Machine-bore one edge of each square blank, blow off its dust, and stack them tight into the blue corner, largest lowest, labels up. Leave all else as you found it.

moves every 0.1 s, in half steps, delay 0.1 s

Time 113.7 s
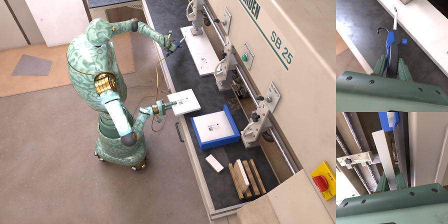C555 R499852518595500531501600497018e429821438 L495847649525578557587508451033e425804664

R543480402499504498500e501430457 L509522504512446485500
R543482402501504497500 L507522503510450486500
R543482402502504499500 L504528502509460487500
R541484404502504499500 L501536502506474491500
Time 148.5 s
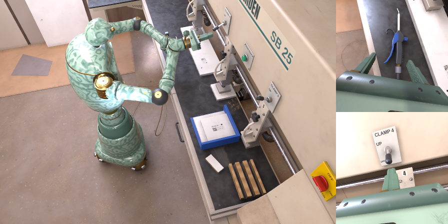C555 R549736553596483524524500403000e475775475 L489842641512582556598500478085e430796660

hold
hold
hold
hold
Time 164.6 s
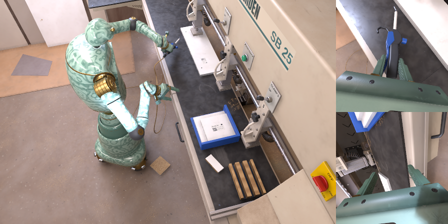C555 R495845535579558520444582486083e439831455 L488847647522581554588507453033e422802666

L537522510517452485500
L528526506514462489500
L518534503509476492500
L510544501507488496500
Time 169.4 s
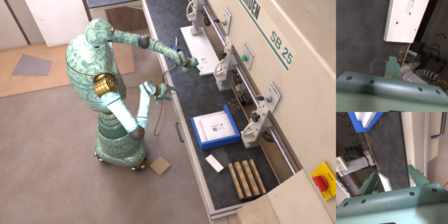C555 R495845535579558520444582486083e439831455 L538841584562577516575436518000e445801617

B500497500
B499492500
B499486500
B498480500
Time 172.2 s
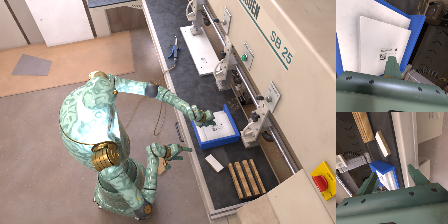C555 R511845426579558520444582487083e454831347 L555841473562577515575436517000e462801510

B500495500
hold
hold
hold
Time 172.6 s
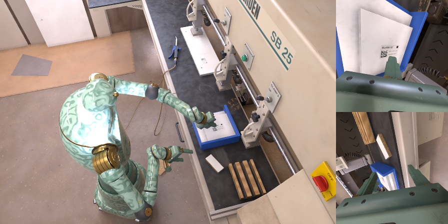C555 R511845424579558520444582487083e454831344 L556841472563577515575436517000e463801507

hold
L508524505
L516548511500498500500
L514550510
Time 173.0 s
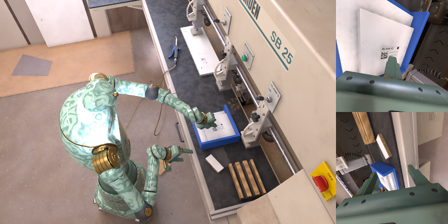C555 R511845424579558520444582487083e454832344 L557846473562577515575436518000e462802505

L501532502
L480516494
L459508490
L449508487
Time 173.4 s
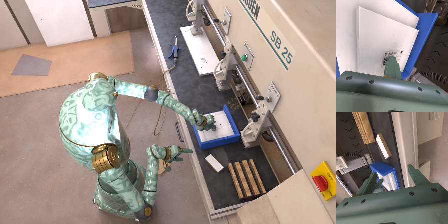C555 R511844424579558520444582487083e454831344 L555849473563576516574435518000e462804505

L450508489
L449508487
L449508487
L449508487e489516521
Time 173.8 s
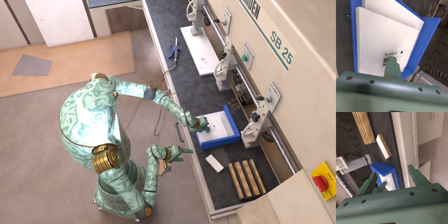C555 R511845424579558520444582487083e454831344 L545850470563576516574435518000e459810512

L452502488
L469478491
L485452495500500500500
L480440494503500489500
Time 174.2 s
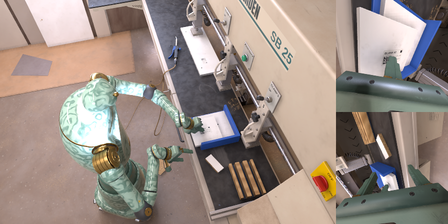C555 R511845424579558520444582487083e454832344 L538847468563576516574435518000e457812516

L461446491506500475500
L448452488508500467500
L448458488508498467500
L466474491505498478500
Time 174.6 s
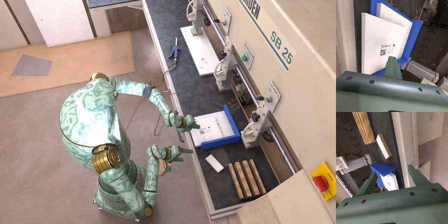C555 R511844424579558520444582487083e454831344 L528835466577561519559421514000e454815520

hold
hold
hold
hold
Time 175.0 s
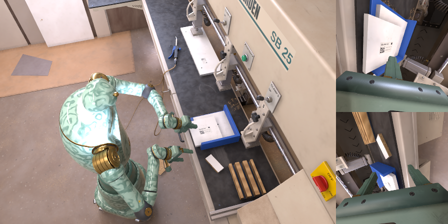C555 R511845424579558520444582487083e454831344 L527834466579558520556418514000e454816520

hold
L486508497503502486500
L473518495507502474512e484520512
L462528493510502468500e480528510
L461532491509500466522e479530504
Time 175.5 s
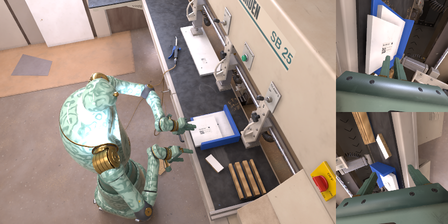C555 R511845424579558520444582487083e454832344 L522837465587544521543410510012e451820522

L466538491508500467500e476532499
L471540492506500468516e477532493
L478542495506500468500e481528488
L486540497508500467500
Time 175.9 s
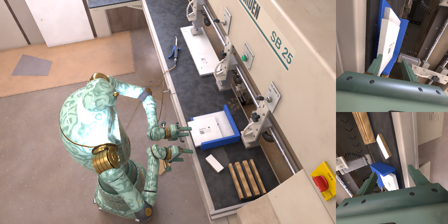C555 R511845424579558520444582487083e454831344 L517845464594524523524403506050e448825521

L493540500508500467500
L498542501507500470488
L519526504506500482500
L540510511503500493485
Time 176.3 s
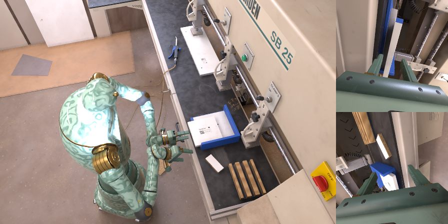C555 R511845424579558520444582487083e454832344 L517854464597500524500400500038e444830516

L548498512
L542500511501500502496e521476496
L540498511
L536498508
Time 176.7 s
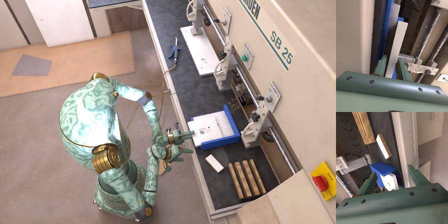C555 R511845424579558520444582487083e454832344 L527853466597500525500400499029e448826515

L522500505
hold
hold
L498498501500500500471
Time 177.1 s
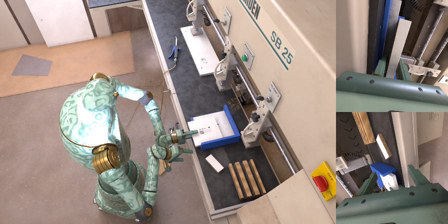C555 R511845424579558520444582487083e454832344 L530853467597500524500400499029e449824514

hold
hold
hold
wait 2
R526502533500498507500 L484476508500500500500
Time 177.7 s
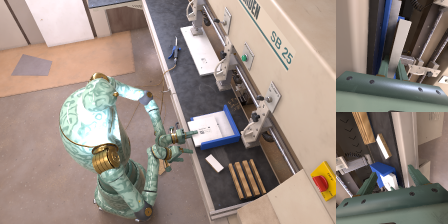C555 R511845424579558520444582487083e454831344 L530853467597500524500400500018e449825514

R551506567499496517472 L466452521
R563504586497496521500 L453450549494494501500
R562504584497498521460 L445460574490488504500e470506573
R559506583494500518472 L440468585489486505500e462504578
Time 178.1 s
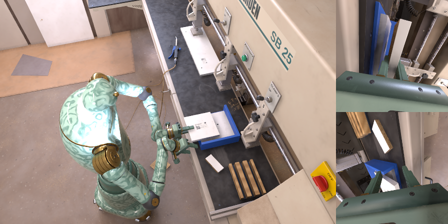C555 R523846439571568520434573484029e465833363 L521846476596505528504400504018e445825527

R559506583495502515471 L441472587487490506500e455500582
R557506584496502512500 L442476588488494503500e450494586
R559506586497500511500 L441476591491496501500e446484588
R560508588498500508500 L442478588494500499500e442474588
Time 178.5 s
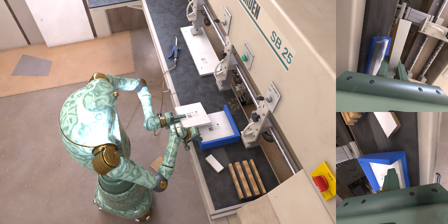C555 R536848457564575516427566482000e475829383 L509841494594512532509401512018e435823545

R557506587 L440478585497502495500e439464588
R555508588500498500500 L437478584502504492500
R552506583 L443480578508506490500
R533502553 L462486549
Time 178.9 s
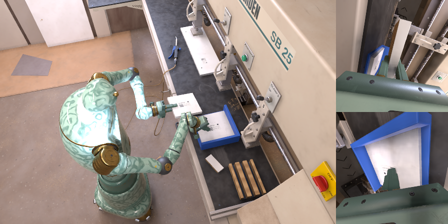C555 R548850475562577516425564481000e479819403 L496838511596509528506401511018e422815562

R512498519 L486492518
R502500499
L501496497501500497500
hold
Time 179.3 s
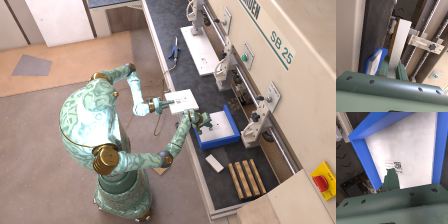C555 R550850477562577516426564482000e480817405 L495837513596508528505401510018e420814564

hold
hold
L472490531514504492500
L449486558523508488500e445452548
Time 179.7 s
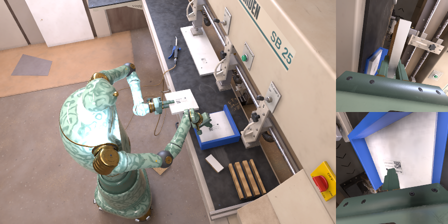C555 R550850477562576516426564482000e480817405 L494837514596507528505401510018e420814564

L455488549518506491500
hold
L499498498
hold
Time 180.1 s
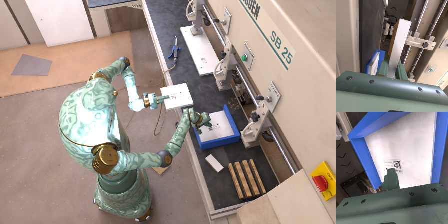C555 R550850477562576516426564482000e480817405 L488836522597500525501400499018e412807571

R500500500
R507512503
R512524504
R511528503
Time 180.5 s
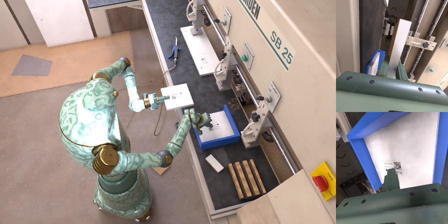C555 R551853478562576516426564482000e480817407 L487836522597500525501400499018e412807571

R500522500
R480512494
R460506489
R452506488499500503500
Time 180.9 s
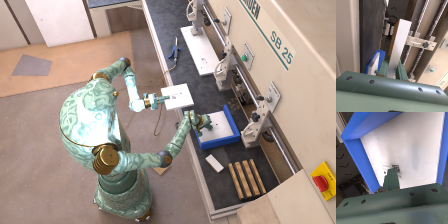C555 R549855477563576516426565482000e479818406 L487836522597500525500400499018e412807571

R449506487
R451506486
R451506486
R451506486
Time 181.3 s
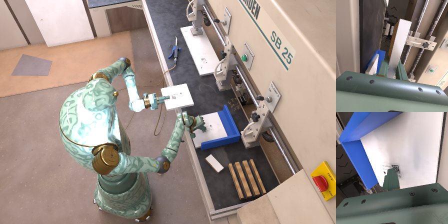C555 R538855474563576516426565482000e475826400 L487836522597500525500400499018e412807571

R450506489e487524480
R450506489
R454500486
R469476491
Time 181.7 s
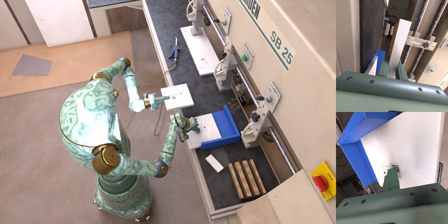C555 R530855472563576516426565482000e473829397 L488836522597500525501400499018e412807571

R483450496500500500500
R471440492504500488500
R447448486506500475500
R428452479508500467500
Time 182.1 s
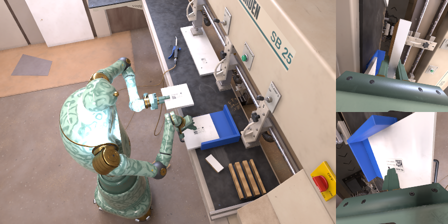C555 R522845470568571518431571483000e469833394 L488836522597500525501400499018e412807571

R426458480509500466500
R452474488507500477500
R482490494
hold
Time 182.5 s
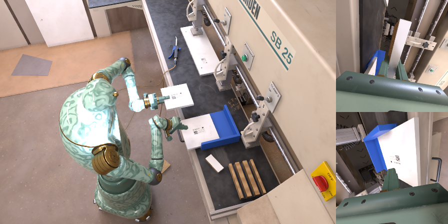C555 R512839467579558521444582487000e465838390 L487836522597500525500400499018e412807571

hold
R481512496503500486510
R464526492506500472536e488508462
R459536488508500467500e487510456
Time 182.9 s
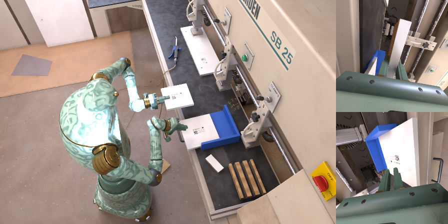C555 R508842467584550522452587488036e463839386 L488836522597500525501400499018e412807571

R465540489508500467514e487508464
R474544493509500469500e486508471
R481542496510500468500e489506479
R485540495510498468500
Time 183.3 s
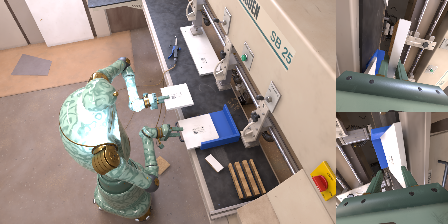C555 R503850465593527524473596495050e461841380 L488836522597500525501400499018e412807571

R488538496509498469500
R493534497506498468500
R499528498507500470487
R520516506504500481500
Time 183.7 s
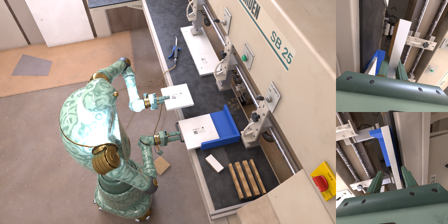C555 R501857465596507526493600499048e459842379 L488836522597500525501400499018e412807571

R543504513500500493496
R551498513
R547498511500500500496e527480514
R544498510
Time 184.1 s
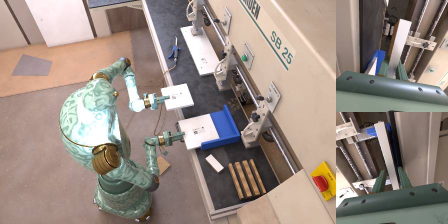C555 R510859467597500526500600500029e461841382 L488836522597500525501400499018e412807571

R540498511
R525500506
hold
hold
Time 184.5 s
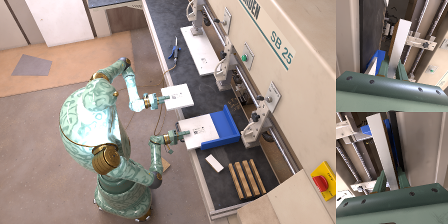C555 R517859469597500526500600501029e465838385 L488836522597500525501400499018e412807571

R497498499500500500471
hold
hold
hold
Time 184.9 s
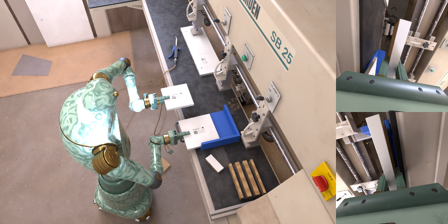C555 R516859469597500526499600500017e465838385 L488836522597500525501400499018e412807571

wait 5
R500496500
hold
hold
hold
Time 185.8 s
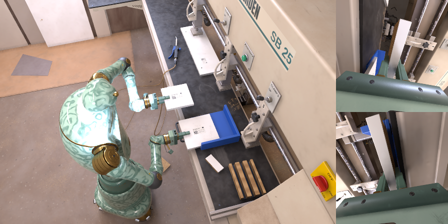C555 R516859469597501526499600500018e465838385 L488836522597500525501400499018e412807571

R488484507
R480470517
R476460522
R478460521
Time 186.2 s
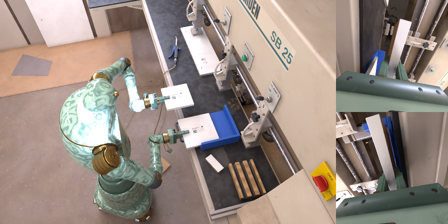C555 R515856470597502526498600500018e465838386 L488836522597500525501400499018e412807571

R484472512
hold
hold
hold
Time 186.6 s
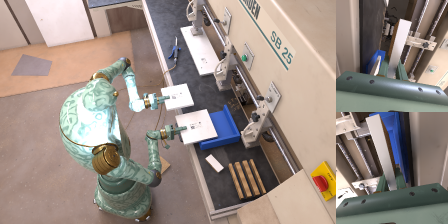C555 R512851473597502526498600500018e464838387 L488836522597500525501400499018e412807571

hold
B500500501
B496501508
R499496498501500494500 B490502520
R496494500 B482502535
B476503549
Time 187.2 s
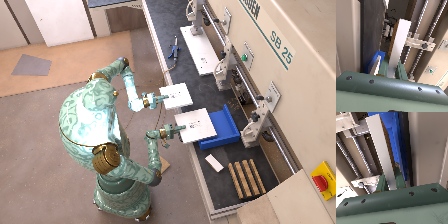C555 R508852478596501529499600500018e463838391 L482836525596501528501400499018e401807572

B470503560
B466503568
L497496499 B463503574
B462504576
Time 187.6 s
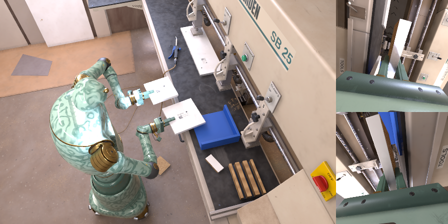C555 R487852496589501546499600500018e457838404 L453836539589501545501400500018e362807569

B463504574
B465503570
B468503563
B473503553
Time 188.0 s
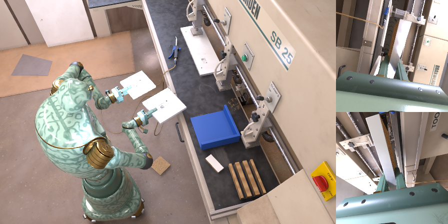C555 R461851512579501562499600500018e451838414 L419836547579500561501400500018e331807562

B481503539
B488502526
hold
hold
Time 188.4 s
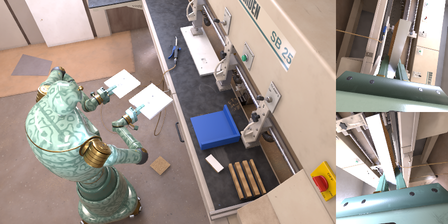C555 R442851519570501571499600500018e445838421 L397836549571500570501400500018e307807553

hold
R502528480492502510500 L504526481493492507500 B500500501
R499558461484504520500 L506554461483484515500
R500572448481506526500 L510568451476480518500
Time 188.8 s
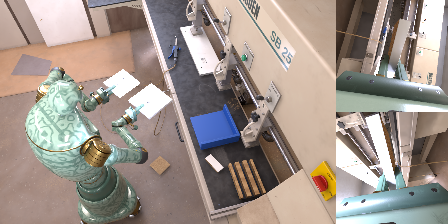C555 R443854518570505571496600497018e445839420 L397838548569503572503400502018e308809552

R503568448481506526500e500512462 L510564456475482516500e538564467
R503570451481506526500 L507562462474482514500e534554467
R503570451482506528500 L504560465472482513500
R501568450484508527500 L503558467471482511500
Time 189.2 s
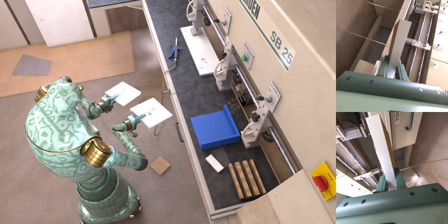C555 R443870508569531565475595481018e444842412 L399852539556527578514404523018e316823544

R500568448483510525500 L501558468470482509500
R500568451481510526500 L501560471470480509500
R500566451482510528500e503502475 L499560472469480507500e515536464
R501566450484510527500 L497558473469480507500e516528469
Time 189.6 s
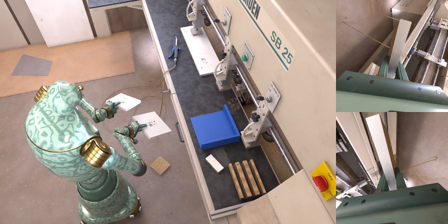C555 R443885497563555554453583470018e443844404 L399866533542549577517413546018e320833535

R500566448484512527500 L497560473468480506500
R500568448484514527500 L496562474468478506500
R497566450485516528500 L496564474469478503500
R499566449485518528500 L494564475469478503500
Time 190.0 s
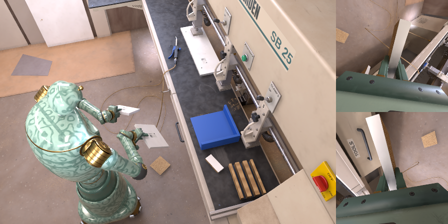C555 R443902486551577538431564464018e443845399 L399881527525571566511430571018e323840527

R498564447486520527500 L493566478469478503500e509510485
R499564449488524526500 L491568478466476502500e508508490
R496564448489528528500 L492570479467474500500e505506490
R497562450493534530500 L489574479467474500500
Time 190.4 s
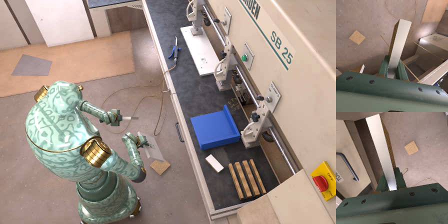C555 R443917475537590522414543471018e442846396 L398896522513586549499450587018e324842524

R496558453496538531500 L487576480467474500500
R496556455497542530500 L484580482467474500500
R494550461499544529500 L483580485466472498500
R494546464502548529500 L482584486466472495500
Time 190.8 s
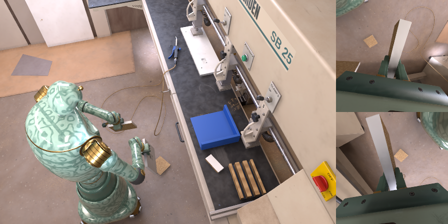C555 R442930466519598510402520497018e440847393 L395913519506596528481474595018e323843522

R494540468504550528500 L479586485466470495500
R494536471505550530500 L477588486468468494500
R494534475505550530500e501500494 L476586489467466492500
R496530479506550529500e501502494 L475584490468466490500
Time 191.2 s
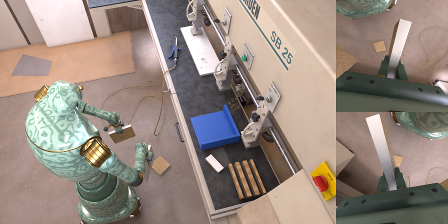C555 R441938460502600509404499528018e438847392 L392930516506600507461496592018e323845520

R496526482508550528500 L474584493467464488500
R493524481509550530500 L471582492468464490500
R497520483507546526500 L475570494472466489500
R498512489503530517500 L483544499484478493500
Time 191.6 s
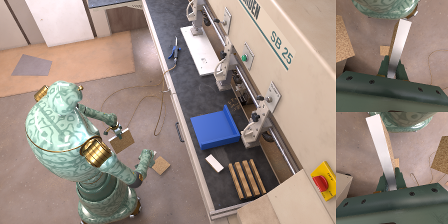C555 R440945456484597517423477560018e437848389 L387948514516598485440522577018e324847515

R501502497
hold
R500496500501498502500 L499496498499500498500
hold
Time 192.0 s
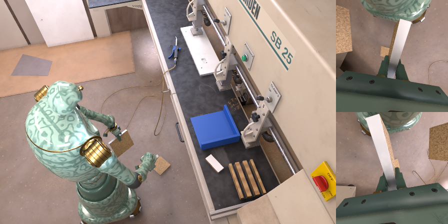C555 R440947455479596521434471569018e436848389 L385954514520596480433529569018e326848513

R500496500501500502500 L500498500498500501500
hold
hold
hold
